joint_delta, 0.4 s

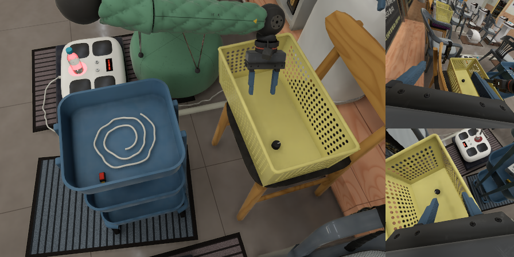R joints 86 2 -103 100 48 -85 105, 689 269 684, 58 0 -81, 0 -100 0, 57. L joints 25 124 -53 129 -59 -12 -11, 568 631 892, 89 -14 -43, -11 -99 9, 110. Torso joints 465. Camera 1242 13 1471, -47 4 -88, 4 100 2

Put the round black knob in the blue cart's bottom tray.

R447428471365461536509500 L499500500501500499499500
